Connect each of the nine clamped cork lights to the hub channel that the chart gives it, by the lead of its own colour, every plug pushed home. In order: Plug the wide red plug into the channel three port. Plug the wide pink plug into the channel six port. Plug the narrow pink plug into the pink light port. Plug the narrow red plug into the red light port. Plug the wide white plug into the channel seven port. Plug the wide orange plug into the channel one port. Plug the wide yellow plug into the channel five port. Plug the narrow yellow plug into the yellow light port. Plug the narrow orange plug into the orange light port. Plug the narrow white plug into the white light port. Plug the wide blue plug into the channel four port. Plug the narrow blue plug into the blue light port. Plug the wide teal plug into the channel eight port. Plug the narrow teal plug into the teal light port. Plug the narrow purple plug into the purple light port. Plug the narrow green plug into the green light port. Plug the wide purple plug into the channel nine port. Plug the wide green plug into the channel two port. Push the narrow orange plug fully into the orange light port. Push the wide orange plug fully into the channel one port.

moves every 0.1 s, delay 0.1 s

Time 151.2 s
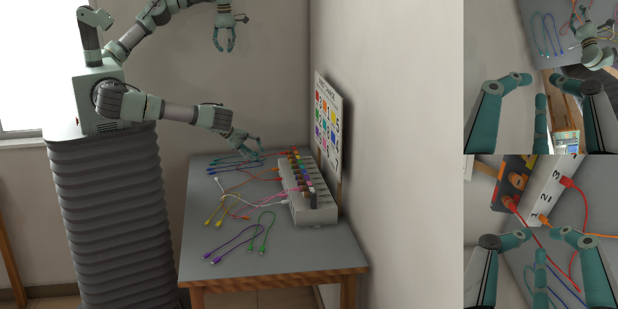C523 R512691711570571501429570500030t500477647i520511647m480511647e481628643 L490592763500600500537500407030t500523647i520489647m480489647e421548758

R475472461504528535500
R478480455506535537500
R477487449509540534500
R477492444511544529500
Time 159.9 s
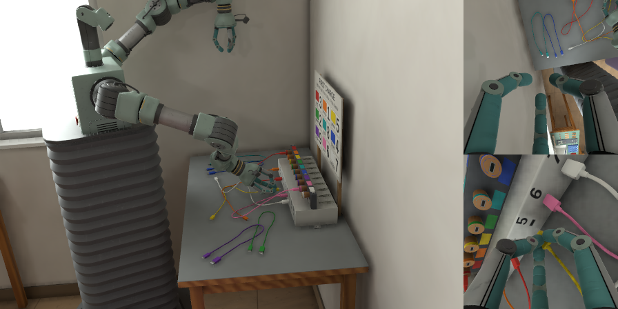C523 R528714666581559502441581498004t500497644i513504645m487504645e482632612 L490592763500600500537500407030t500523647i520489647m480489647e421548758

hold
hold
R504498498501500500500t500501499
R509498498501500501500
R511498498
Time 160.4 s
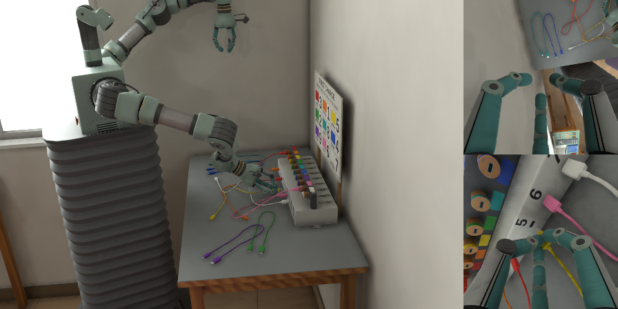C523 R530714666581559503441581499004t500497644i513504645m487504645e482632612 L490592763500600500537500407030t500523647i520489647m480489647e420548758

R509498499501500501500
R506498499
R504498500
R504498500
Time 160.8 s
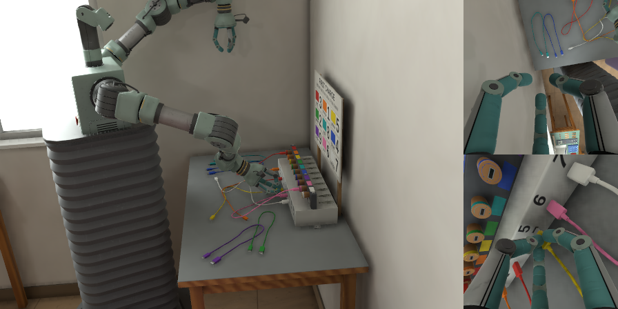C523 R532714666580560503440580499004t500497644i513504645m487504645e483631612 L490592763500600500537500407030t500523647i520489647m480489647e421548758

R505498500
hold
hold
hold
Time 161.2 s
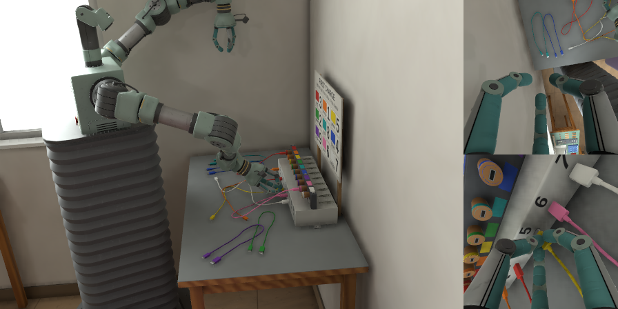C523 R533714666580560503440580499004t500497644i513504645m487505645e483630612 L490592763500600500537500407030t500523647i520489647m480489647e421548758

hold
R504499500t500505498i473492483m526493484
R505498500t500506497i472492481m527492482
R506498500
R506498500i473492482
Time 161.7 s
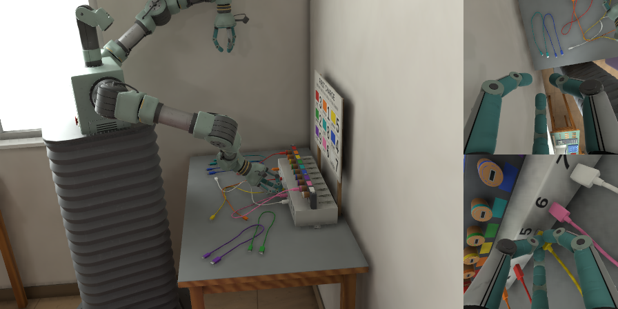C523 R534714666580560503440580499003t500498643i513504645m487504644e483630612 L490592763500600500537500407030t500523647i520489647m480489647e421548758

Rt500504498m526493483
Rt500503499i480492488m519492488
R503498500t500501500i492498497m507498497
R501499500t500499500i501500500m499500500
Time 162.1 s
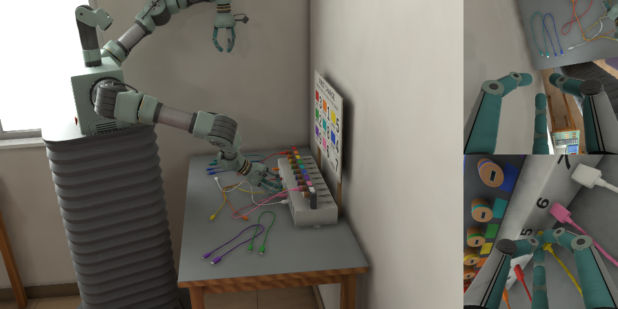C523 R534714666580560503440580499004t500498644i513504645m486504644e483630612 L490592763500600500537500407030t500523647i520489647m480489647e421548758

R496499499500500501500t500498500i502501500m499501500
R491500499499500502500t500496500i502501500m498501500
R485500499499499504500t500495501i503502500m497502500
R482500500499499505500t500492503i501504501m498505502
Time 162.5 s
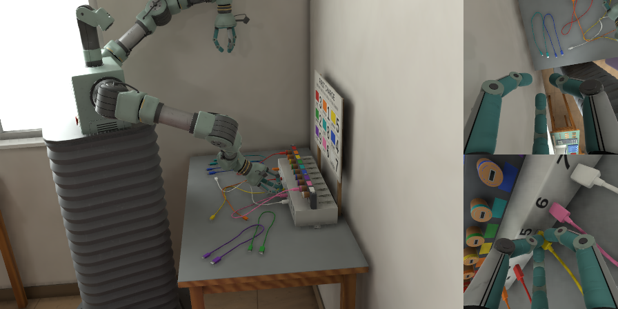C523 R533714666579562503438579499010t500495644i516506645m484506645e483630612 L491592763500600500537500407030t500523647i520489647m480489647e421548758

R486499499t500501500i492499497m507499498
R491498500499500502500t500510495i483493492m517493492
Rt500498501i499501501m501500501
Ri502501504m499501504
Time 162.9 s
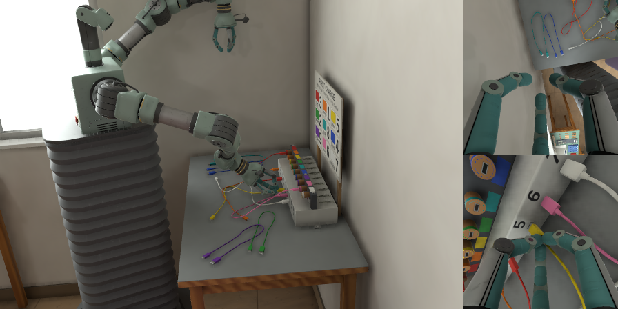C523 R529714665577564503436577498000t500496644i508505643m491505643e483630611 L490592763500600500537500407030t500523647i520489647m480489647e420548758

Ri503501504m498501504
Ri499499502m502499502
Rt500504498i494497497m506497497
R499498500t500511495i487492492m513493492
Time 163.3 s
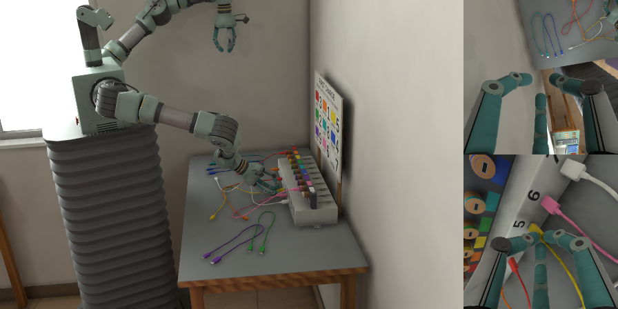C523 R529714666577564503436577498006t500490646i510506646m490506647e483630611 L490592763500600500537500407030t500523647i520489647m480489647e421548758

R504498499t500499501i499500500m501500500
R509498499i501501502
R514497499m499501502
R515497499i501500501m499500501
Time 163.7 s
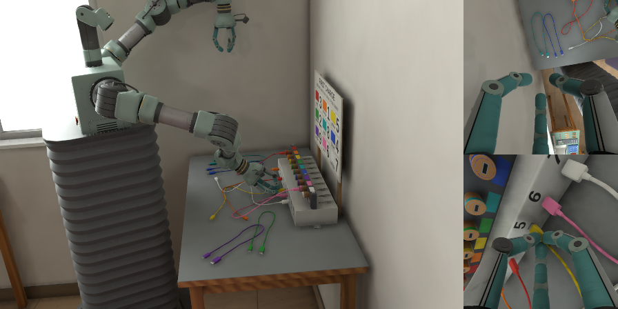C523 R530714666576565503435576498007t500490647i509507647m491508647e483629611 L490592763500600500537500407030t500523647i520489647m480489647e421548758

R514496499
Rm499496500
R505498499i500495500m499495500e501498505
R500498499m500494500
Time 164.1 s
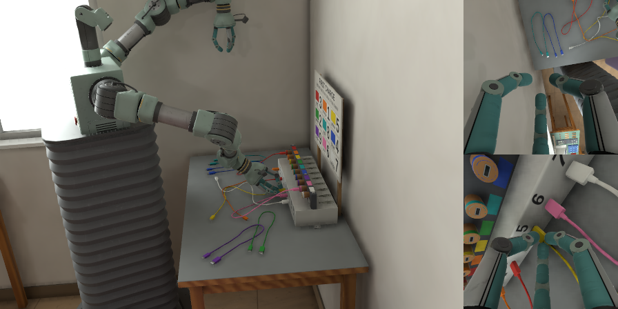C523 R532714666576565503435576498009t500489647i510509647m490509647e483628612 L489592763500600500537500407030t500523647i520489647m480489647e421548758

R497499500i500493499m500493499
R496499500t500496500i504495499m496495499
Rt500488500i512501499m488501499
Ri514504499m486504499
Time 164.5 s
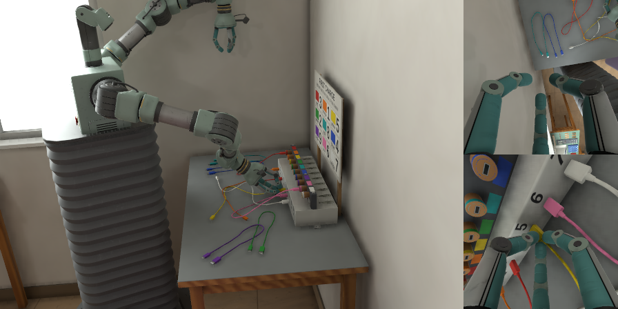C523 R531714666577564503436577498017t500482647i515506646m485506646e483629612 L490592763500600500537500407030t500523647i520489647m480489647e421548758

Ri513506500m488506500
Ri504505500m496505500
Ri499503501m501503501
hold
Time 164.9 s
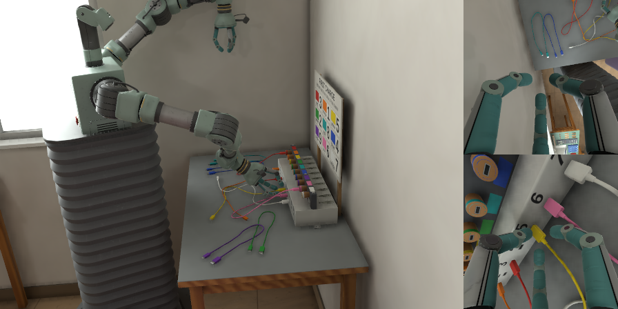C523 R531714666577564503436577498032t500477647i522511646m478511646e483629612 L490592763500600500537500407030t500523647i520489647m480489647e420548758

Ri497500500
R499499500
Ri499500500m501500500
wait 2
R497500500500500498500
R495500500500499496500t500505500i496498500m504498500
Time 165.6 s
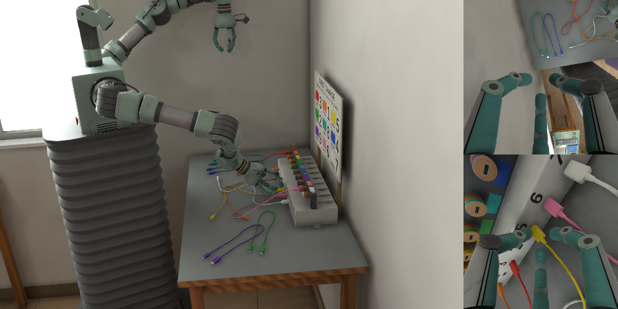C523 R531714666577564503436577498030t500477647i520512647m480512647e483629612 L490592763500600500537500407030t500523647i520489647m480489647e420548758

R494501500t500512500i489494500m510494500
Rt500506498i493496497m507496497
R498499500500500498500t500503500i498498500m502498500
Rt500502499i498499499m502499499
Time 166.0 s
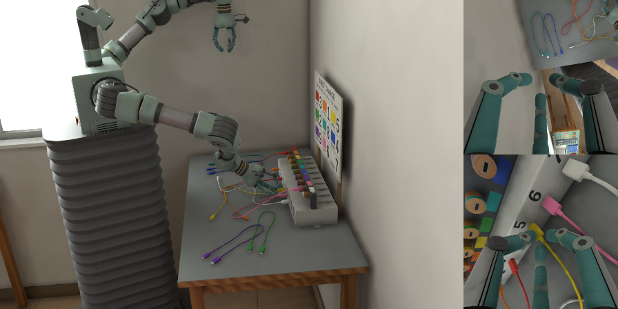C523 R530715666579562503438579497013t500486646i512507646m488507646e483631612 L490592763500600500537500407030t500523647i520489647m480489647e420548758

Rt500509497i490494496m510494496
Rt500502500i498499500m502499500
Rt500501500i499500500m501500500
Rt500502500i497498499m503499499
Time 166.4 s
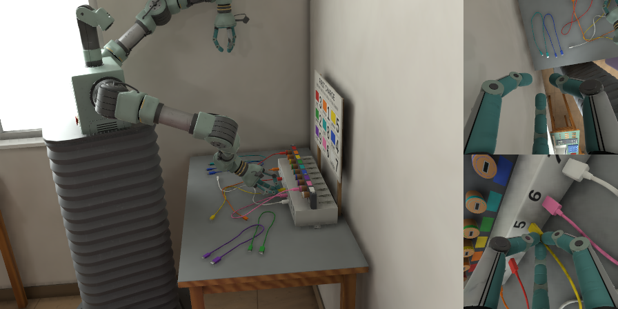C523 R530715666579561503439579497005t500490645i509505645m491505645e482631612 L490592763500600500537500407030t500523647i520489647m480489647e421548758

Rt500504498i495497497m505497497
Rt500505498i493496497m506496497
Rt500502499i495498498m505498498
R500498499t500502499i495497497m505497497
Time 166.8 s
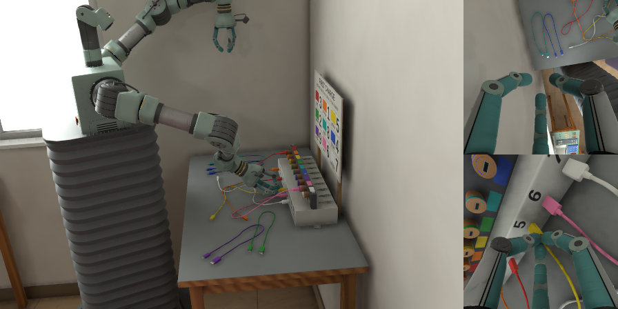C523 R530715666579561503439579497002t500492644i508504645m491504645e482631612 L490592763500600500537500407030t500523647i520489647m480489647e421548758

R504497499500500502500t500501500i496498498m504498498
R510496499500501504500
R513495499500501504500
R515495499t500501500i495497498m505497498
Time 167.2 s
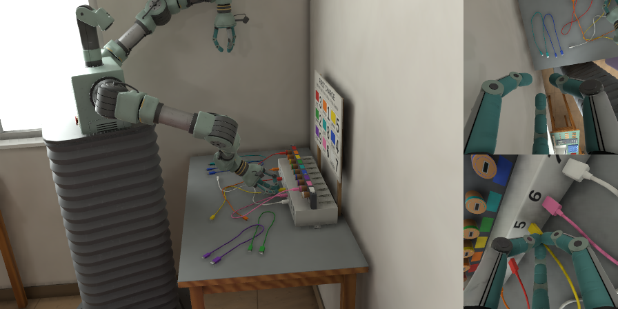C523 R530715666578563503437578497001t500494643i508505645m491505645e483629612 L490592763500600500537500407030t500523647i520489647m480489647e421548758

R513496499t500499500i496497498m505497498
R511496499
R505497499500500499500t500499500i495495497
R500498500
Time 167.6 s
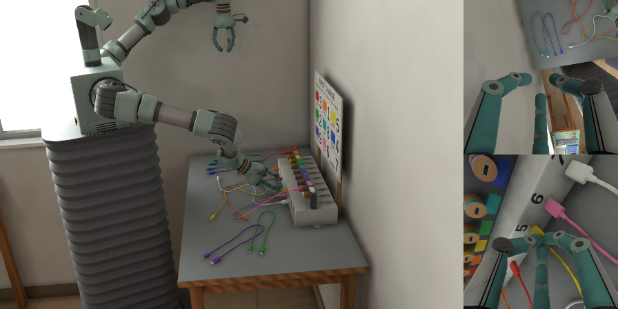C523 R532714666576565503435576498005t500493644i510508646m491508646e483628612 L489592763500600500537500407030t500523647i520489647m480489647e421548758

R497498500t500501500i494494497
R496499500
Rt500496501i498498498m501498498
Rt500489502i505503500m495503500
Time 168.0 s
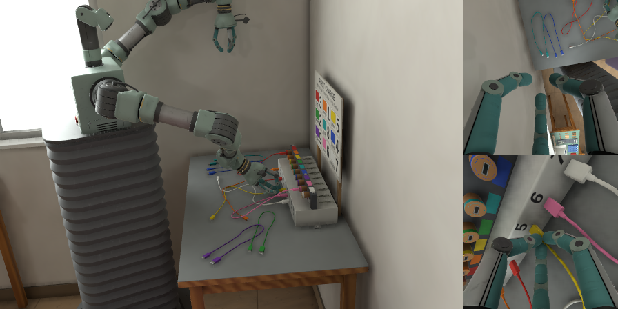C523 R531714666576565503435576498003t500493644i510506646m491505645e483629612 L490592763500600500537500407030t500523647i520489647m480489647e421548758

Rt500485502i510506501m490506501
R498498500t500488502i511506502m489506502
Rt500493501i507504501m493504501
hold
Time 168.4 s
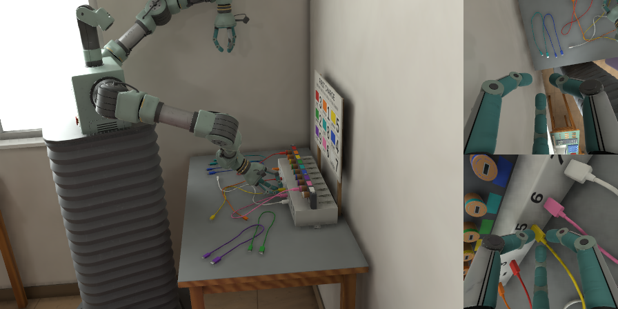C523 R531714666576564503436577498026t500479646i518511647m482510646e483629612 L490592763500600500537500407030t500523647i520489647m480489647e421548758

hold
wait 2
R492487499t500502499i498499499m502499499
R483475499t500508497i491495496m509495496
R470457499t500502499i498499499m502499499e505478487
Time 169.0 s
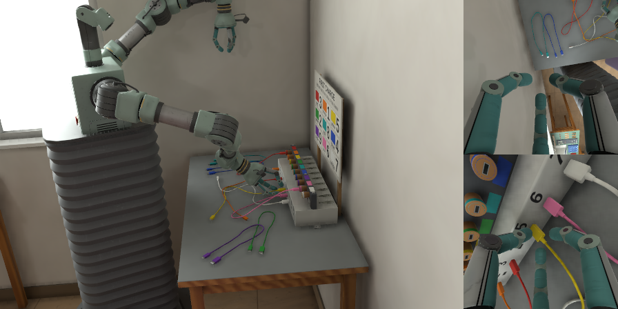C523 R530713666576564503436576498028t500478646i519511646m481511646e483628610 L490592763500600500537500407030t500523647i520489647m480489647e420548758

R459445498t500507497i491495496m508495496e505474484
R454437495500502500500t500498502i502501503m497502503e505471485
R452438491500505502500t500502499i497498499m503498499e504473487
R456450487500514506500t500507497i491495495m509495496e505475498
